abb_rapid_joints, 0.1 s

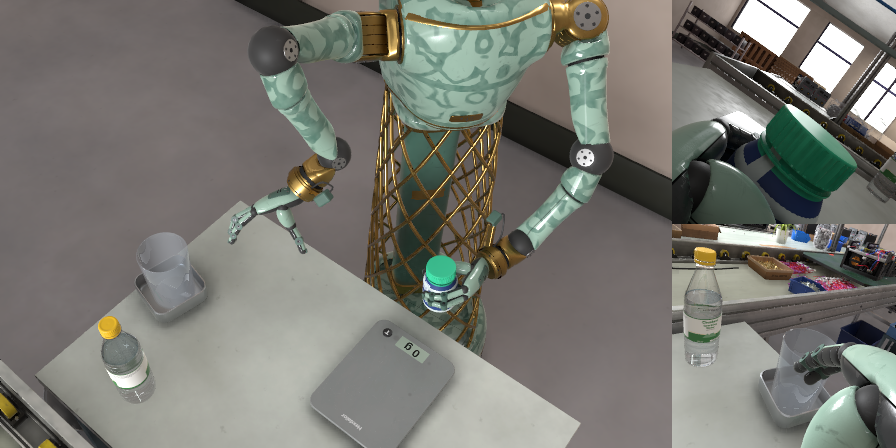R joints 131 41 -2 136 46 73 34, 316 -378 183, 48 -16 -86, -27 -96 3, 81, tips 13 -22 96, 18 101 97, 3 102 98. L joints 48 8 49 56 84 -53 -106, 344 -94 72, -17 -98 -13, -98 17 -4, 37, tips 13 -16 103, 17 -67 104, 4 -65 104. Torso joints 746. Camera 1086 -331 1182, -63 6 -78, 10 99 -1
T_ROB_R: MoveAbsJ [131.1,40.6,-2.1,136.1,45.9,73.3,33.6], vmax, fine, tool0;
T_ROB_R: g_MoveTo 80.6;
T_ROB_R: Set_thumb [13.1,-22.3,96.3];
T_ROB_R: Set_index [17.8,101.2,96.9];
T_ROB_R: Set_middle [2.9,101.7,98.0];
T_ROB_L: MoveAbsJ [48.3,7.9,49.3,55.6,83.7,-53.2,-106.3], vmax, fine, tool0;
T_ROB_L: g_MoveTo 37.3;
T_ROB_L: Set_thumb [13.0,-16.1,103.1];
T_ROB_L: Set_index [17.2,-67.5,104.1];
T_ROB_L: Set_middle [3.8,-64.6,104.0];
Set_torso [746.5];

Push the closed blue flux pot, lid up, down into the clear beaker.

T_ROB_R: MoveAbsJ [125.0,32.8,11.9,136.4,57.4,77.1,36.7], vmax, fine, tool0;
T_ROB_R: Set_thumb [13.0,-22.2,96.3];
T_ROB_R: Set_index [17.8,101.6,96.6];
T_ROB_R: Set_middle [3.0,101.8,98.0];
T_ROB_L: MoveAbsJ [48.4,8.0,49.4,55.8,83.7,-53.1,-106.4], vmax, fine, tool0;
T_ROB_L: g_MoveTo 22.8;
T_ROB_L: Set_thumb [16.0,-40.0,97.1];
T_ROB_L: Set_index [16.8,-51.6,102.3];
T_ROB_L: Set_middle [3.9,-60.4,102.8];
